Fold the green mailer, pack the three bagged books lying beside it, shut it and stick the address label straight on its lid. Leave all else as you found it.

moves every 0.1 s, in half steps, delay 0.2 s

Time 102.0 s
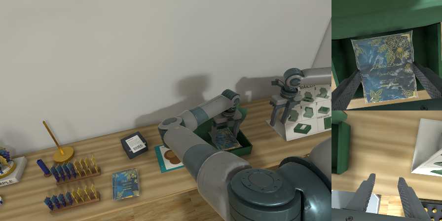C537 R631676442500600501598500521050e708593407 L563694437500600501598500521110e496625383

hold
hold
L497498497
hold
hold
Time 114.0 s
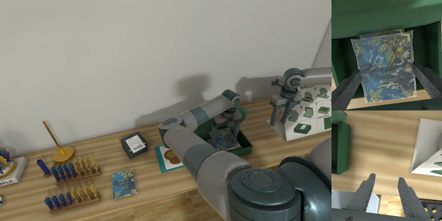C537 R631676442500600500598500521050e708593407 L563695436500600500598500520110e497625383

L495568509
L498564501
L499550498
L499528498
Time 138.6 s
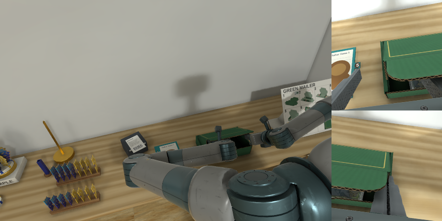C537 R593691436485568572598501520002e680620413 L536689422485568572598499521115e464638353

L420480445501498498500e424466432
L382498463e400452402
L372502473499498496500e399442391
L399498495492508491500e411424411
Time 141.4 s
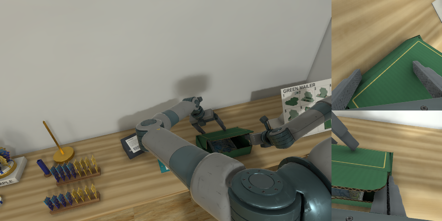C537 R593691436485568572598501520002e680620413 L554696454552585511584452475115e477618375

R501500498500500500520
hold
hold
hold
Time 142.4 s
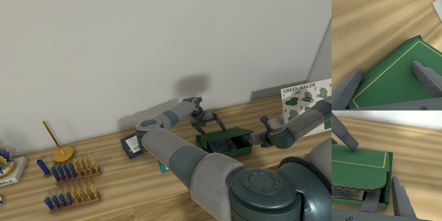C537 R593689434485568572598501520022e680620413 L554696454552584511584451475115e476619375

R585442475469500493500e590410493
R568436482459500490500
R533428479455500491500 L502500499
R508420473451500490500
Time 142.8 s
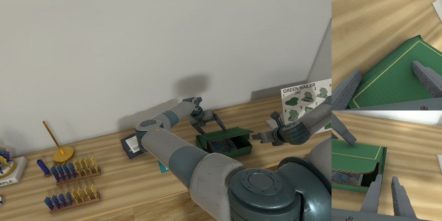C537 R604680427486576563598500521022e692609412 L554696454552584511584451475115e476619375

R481418467453502490500
R453420463457502491500
R420436462469500493500e409440540
R390458463e377468543
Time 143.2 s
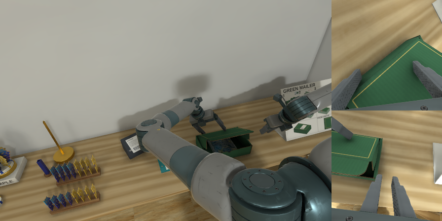C537 R604666422491592538598500521022e691594415 L554696454552584511584451475115e477619375

R370482468498500499500e353490540
R361496469508500502500e338504532
R360506471520500504500e336518520 Le505500506
R363510470531500507500e330524510
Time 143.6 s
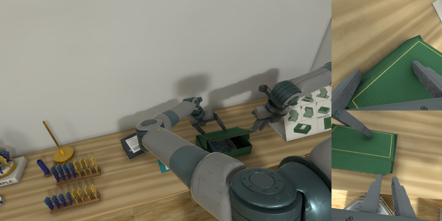C537 R584661417493594533598500521022e668590422 L554696454552584511584451475115e477618375

R365514469541500510500
R368518467547500512500
R391514472539500509500
R432506482525498507500
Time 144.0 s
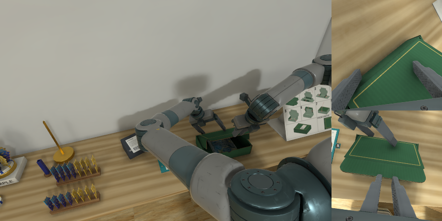C537 R561664412490585551598500520022e638595423 L554696454552584511584451475115e476618375

R473502492
hold
hold
hold
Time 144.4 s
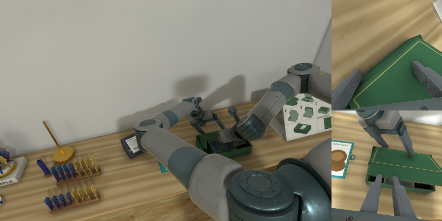C537 R552665410487579560598500521022e627598420 L554696454552584511584451475115e476618375

R501506504
R499516510
R500520513502502501500
R502522509506502502500e499510498
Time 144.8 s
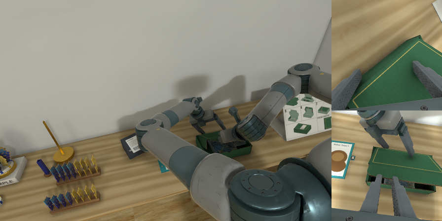C537 R552666411487579560598500521022e628598420 L554696454552584511584451475115e476618375

R502528499510500503500
R503540488514500502500
R503556488518500503500
R502568494520500504500
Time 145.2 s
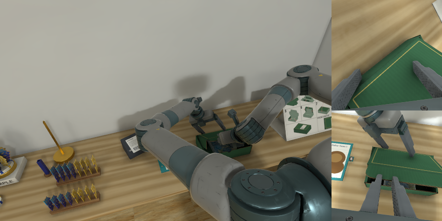C537 R552670411487577563598500521022e626601420 L554696454552584511584451475115e477618375

R500576508520500504500e482558482 L503502497499500502500
R498580522516500503500e492552485
R495576538512500503500e503538490 L505504489495498503500
R494568548e512528495 L506506487493498502500
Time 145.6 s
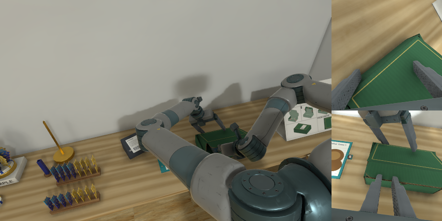C537 R552680409485570570598500521022e622611416 L553696455551585513584453473116e477618375

R496552541e513520498 L505506489493498504500
R497536532e511512499 L505508489494498505500
R498524527 L505510491494498507500
R499518525 L503512490495498509500
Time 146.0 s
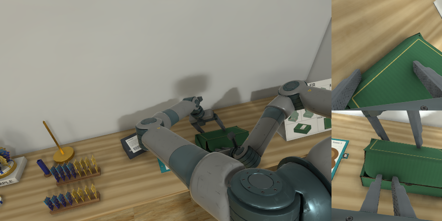C537 R551691415484567573598500521022e623615416 L553696455550586511585454473115e477617376

R499510516 L503516490495498511500
R502504509 L501518490494496513500
R502500501 L499520489494496515500
R504498495 L499522489493498517500
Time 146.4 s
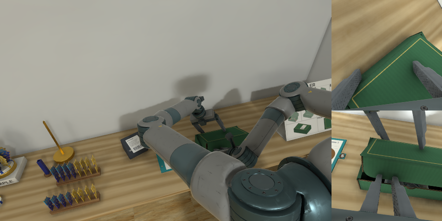C537 R551694418484567573598500521022e624616416 L554697455545588511587459473115e479615378

R505492483496500499500 L499524489492498519500
R508484473492500498500 L499526489492498521500
R509472463486500498500e504482507 L498530491
R510466459482500497500 L499530496
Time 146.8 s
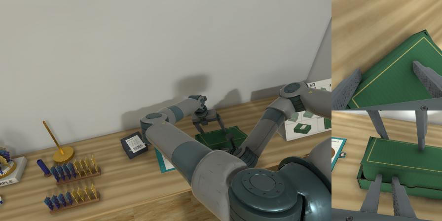C537 R551693416485568571598500521022e624616416 L553699454538592508590465474115e482614380

R508464465478500496500 L499530496
R507470471479500494500 L499526496
R506480481485500495500
R503490490 L499518496
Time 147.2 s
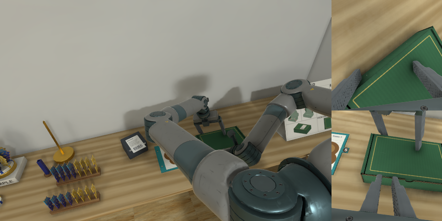C537 R553688410486576563598500521022e625612417 L553702454535593508591468475115e484615381

hold
hold
hold
R534482512498494499478 L496472499
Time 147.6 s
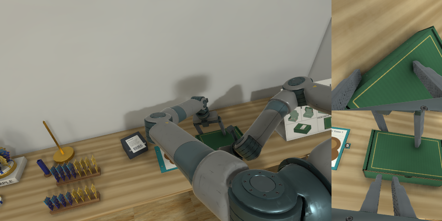C537 R553687409487579560598500521022e626611418 L553702454536593507591466475116e484615381

R562468524495486496500e580450526 L491430503500498508500e491450510
R570466537492476491500 L476394505503500511500e477426508
R559478540489466486500 L459384498505506512500e463420497
R544492540486460485500 L424410482508514517500e449434483
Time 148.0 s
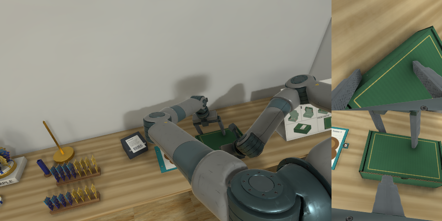C537 R560683413485580558596498527000e636605421 L552694455534594507592469476115e482609381

R534500541486458485500 L396440469510520522500e440446472
R531502543486458485500 L377462464511524526500e431454459
R531504543486458483500 L372470460511526526500e433458457
R533502543486458483500 L370470460510526528500
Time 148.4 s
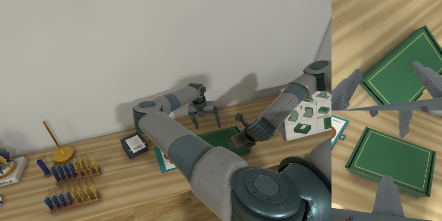C537 R566683420480586547587493550000e650594423 L536682451524597510592481465115e471598377

R534502541486458485500 L370470460512526529500
R534500541486458485500 L370472460512526529500
R534502541486458485500 L370474460512526529500e435468437
R533500543487458486500 L370476462512526529500e440472436
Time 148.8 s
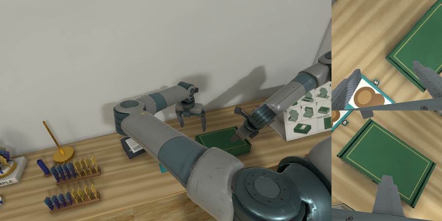C537 R572684427478591534571491570000e660585423 L514678444510598515587499451115e459592367

R535500544487458486500 L368480461512526529500e441472432
R536500542487458486500 L368484461512526529500e445478432
R536500542486458485500 L368488459512526529500
R536500542486458485500 L370494462512524529500
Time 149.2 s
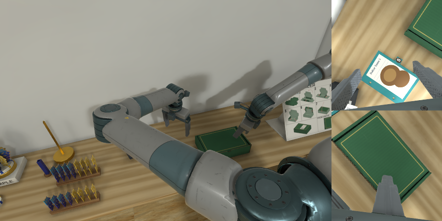C537 R577684435479595522551492586000e665577423 L492674438497598522577517439115e448587355

R538502542486458483500 L370504462512524529500
R538500542488458484500 L373518463512524529500
R538500542488458484500 L375530463512526529500e461510426
R538500542487458486500e489514503 L378538462513524527500
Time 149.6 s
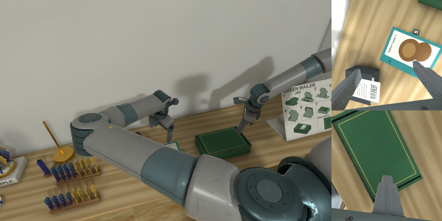C537 R583685442484598509528495596000e666574422 L470675432485594531563533430115e439586341

R538500542486458485500 L385538466511524526500
R539498543486458485500 L420526474507516519500
R539500543486458483500 L459514484
R539502543488458484500 L489502495
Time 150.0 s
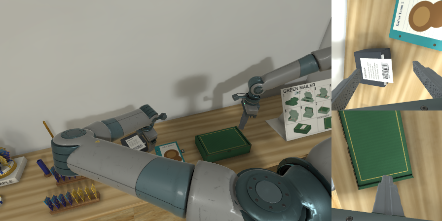C537 R589685450491600498504502600000e665576423 L450681427476589539548546425115e434588329

R538500542489460486500 L501498498502500501500
R529500527492470491500
R517498513495484494500
hold
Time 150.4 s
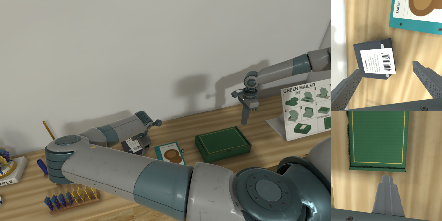C537 R595685457501599490482510598000e661581423 L449682426476588540546547425115e433588327

L502496499
hold
hold
hold
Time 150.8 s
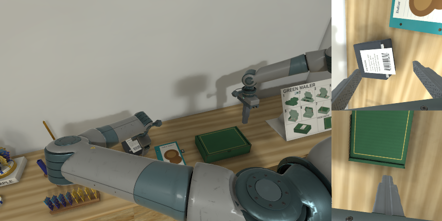C537 R596685457502599489479511597000e660581423 L449682426476588540546547425115e433588327

hold
L504496499
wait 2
L496526513500500500460
L486554525500498500460
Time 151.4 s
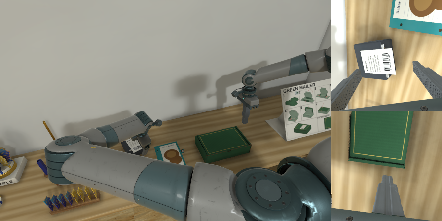C537 R596685457502599490480511597000e660581423 L449682426476588540546547425115e433588328

L479578536499498502460
L477578537499498502470
L482552532
L487518523
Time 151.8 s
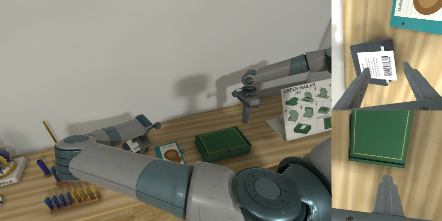C537 R596685457502599489480511597000e660581423 L445694433475589539547546425052e436594334

L489482516
L495464511
L496468507
L499480504
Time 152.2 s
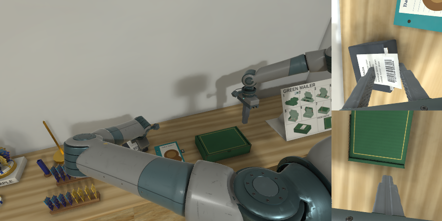C537 R596685457502599490480511597000e660581423 L444693435475588539547547425052e437594336

hold
hold
hold
L502498499500500500460
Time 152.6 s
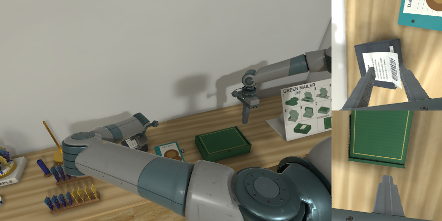C537 R596685457502599489480511597000e660581423 L443691436475588539547547425052e437594336

L502498499500500500460
L499498502502500501462
hold
hold
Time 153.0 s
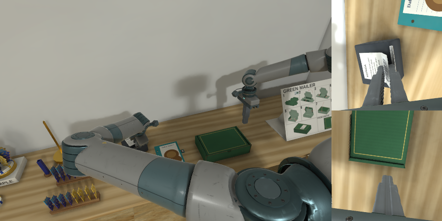C537 R596685457502599490480511597000e660581423 L443691436475588539547547425000e437594336

hold
L503494497
L499474502
L496452505
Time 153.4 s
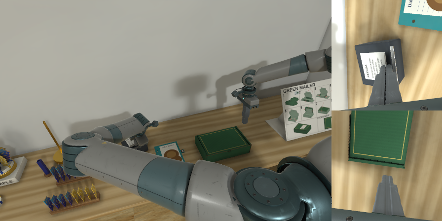C537 R596685457502599489480511597000e660581423 L443691436475588540547547425000e437594336

L493430508502500501500
L493420508504500501500
Re494508500 L496410505507500504500e493464488
L499404502510500507500
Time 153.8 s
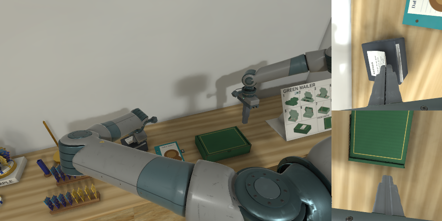C537 R596685457502599489480511597000e660581423 L442681438474588541547548426000e436590334

L502400501512500508500
L502404501512500508500
L502430501
hold
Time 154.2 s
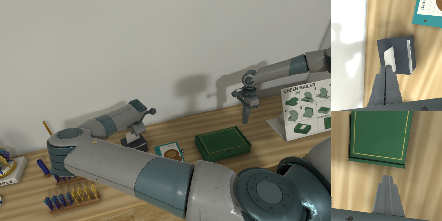C537 R596685457502599489480511597000e660581423 L442665438471583547545555429000e434584330

hold
L502496499
hold
hold
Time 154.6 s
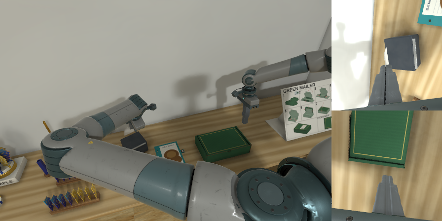C537 R596685457502599489480511597000e660581423 L441662438470583547544556430000e433583329

hold
hold
L503498497
hold
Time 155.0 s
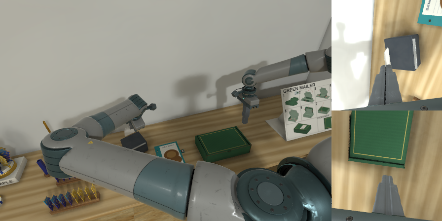C537 R596685457502599490480511597000e660581423 L441662438470583547544556430000e433583329

hold
hold
L546498499502504501500
L591498502504508501500e513502533
L628500504503512503500e519500547
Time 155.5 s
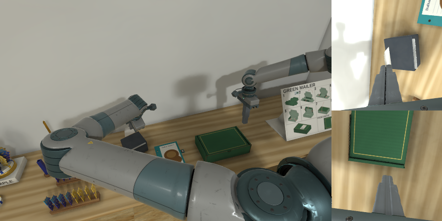C537 R596685457502599490480511597000e660581423 L443662438470583547544556430000e433583329

L639500503503514503500e522500552
L641500504504514501500e528504560
L639500503504514501500e528510560
L639500503504514501500e535508566
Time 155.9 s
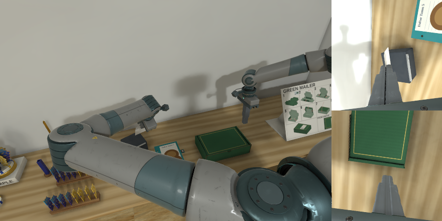C537 R596685457502599489480511597000e660581423 L461663439472581551539558428000e437583336

L639500501504514501500e539508572
L641500502504514501500e546506578
L641500502504514501500
L641502504504516501500
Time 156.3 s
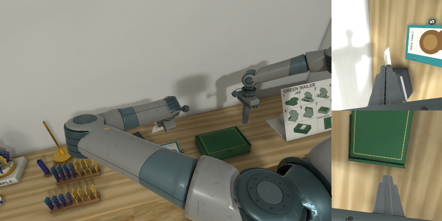C537 R596685457502599489480511597000e660581423 L487663439477580556532560427000e443584347

L639502503504516501500
L639502503504514501500
L639504501504512501500e579516586
L639508501504512501500e587516586
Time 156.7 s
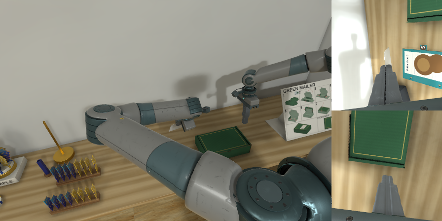C537 R596685457502599489480511597000e660581423 L510663440481578559525562426000e452587360

L637512501504512501500
L635518500504510501500
L634522500
L632528499502504501500e612534573
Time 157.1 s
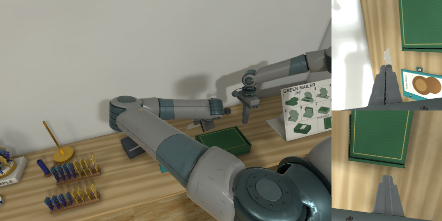C537 R596685457502599489480511597000e660581423 L531665441484577562520564426000e467590374

L632532497
L630538497
L624536497
L587526496
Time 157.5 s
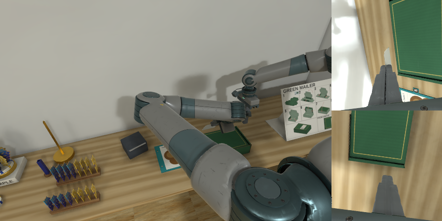C537 R596685457502599489480511597000e660581423 L556671441485576563518564426000e485596386

L547512497
hold
hold
hold
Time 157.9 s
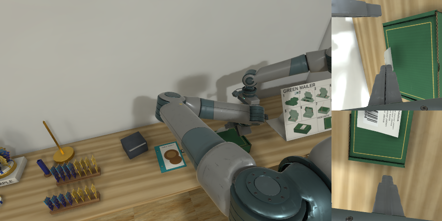C537 R596685457502599489480511597000e660581423 L567675441485576563518564426000e496601390

hold
hold
hold
L497498497
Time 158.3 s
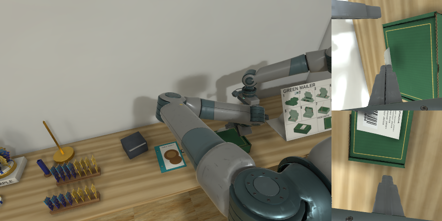C537 R596685457502599489480511597000e660581423 L567675441485576563518564426000e496601390

hold
hold
hold
hold
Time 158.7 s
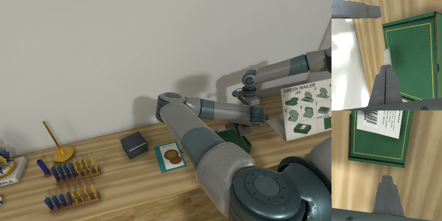C537 R596685457502599489480511597000e660581423 L566675441485576563518564426000e495601390

L499520498
L499540496
L500548487
R493498496 L504540478
R457504489500498500500e458506502 L506536473e509524498
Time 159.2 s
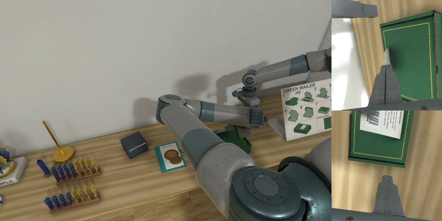C537 R596685457502599489480511597000e660581423 L566681440485576563518564426000e496604389

R418510480e422516504 L507536471
R386514475e395524502 L504538474
R374516473502496501500e388526498 L502540478
R375520471 L501538484
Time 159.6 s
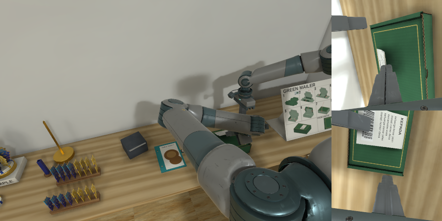C537 R586687455502599489479511597000e651582424 L568686436485576563518565426000e497608389

R385524472502496501500 L502536486
R419536476 L503528490
R455546483 L502522494
R484546489 L501514496
